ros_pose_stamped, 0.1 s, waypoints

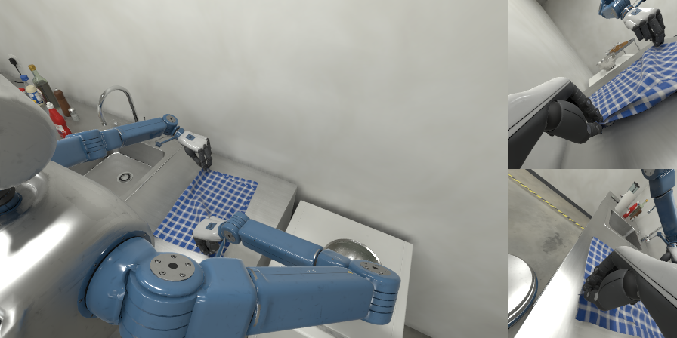R 423 -57 98, 1 1 -100, 8 100 1, 0, tips 22 58 176, 33 71 178, 10 72 177, -15 61 80, -31 59 72. L 807 209 105, -1 -43 -90, 0 90 -43, 0, tips 22 -51 178, 36 -69 178, 12 -71 179, -14 -61 79, -31 -59 72. Camera -10 -437 1149, 63 29 -72, 45 -89 3
right_pose: {position: {x: 0.4228, y: -0.0570, z: 0.0976}, orientation: {x: 0.042, y: 0.999, z: 0.005, w: 0.005}}
right_gripper: {position: 0.0000}
right_thumb: {thumb_x: 0.0219, thumb_y: 0.0581, thumb_z: 0.1763}
right_index: {index_x: 0.0329, index_y: 0.0711, index_z: 0.1777}
right_middle: {middle_x: 0.0101, middle_y: 0.0717, middle_z: 0.1768}
right_ring: {ring_x: -0.0146, ring_y: 0.0609, ring_z: 0.0798}
right_little: {little_x: -0.0310, little_y: 0.0593, little_z: 0.0724}
left_pose: {position: {x: 0.8074, y: 0.2094, z: 0.1049}, orientation: {x: 0.000, y: -0.975, z: 0.221, w: 0.004}}
left_gripper: {position: 0.0000}
left_thumb: {thumb_x: 0.0223, thumb_y: -0.0512, thumb_z: 0.1779}
left_index: {index_x: 0.0356, index_y: -0.0691, index_z: 0.1778}
left_middle: {middle_x: 0.0119, middle_y: -0.0712, middle_z: 0.1787}
left_ring: {ring_x: -0.0141, ring_y: -0.0612, ring_z: 0.0792}
left_little: {little_x: -0.0311, little_y: -0.0592, little_z: 0.0719}

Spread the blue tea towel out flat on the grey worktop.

right_pose: {position: {x: 0.4224, y: -0.0567, z: 0.0980}, orientation: {x: 0.043, y: 0.999, z: 0.005, w: 0.004}}
right_gripper: {position: 0.0280}
right_thumb: {thumb_x: 0.0209, thumb_y: 0.0409, thumb_z: 0.1766}
right_index: {index_x: 0.0333, index_y: 0.0919, index_z: 0.1778}
right_middle: {middle_x: 0.0090, middle_y: 0.0917, middle_z: 0.1780}
right_ring: {ring_x: -0.0144, ring_y: 0.0573, ring_z: 0.0931}
right_little: {little_x: -0.0299, little_y: 0.0563, little_z: 0.0812}
left_pose: {position: {x: 0.8072, y: 0.2088, z: 0.1048}, orientation: {x: -0.001, y: -0.976, z: 0.216, w: 0.004}}
left_thumb: {thumb_x: 0.0251, thumb_y: -0.0899, thumb_z: 0.1619}
left_index: {index_x: 0.0282, index_y: -0.0536, index_z: 0.1712}
left_middle: {middle_x: 0.0069, middle_y: -0.0547, middle_z: 0.1695}
left_ring: {ring_x: -0.0143, ring_y: -0.0616, ring_z: 0.0789}
left_little: {little_x: -0.0301, little_y: -0.0584, little_z: 0.0733}
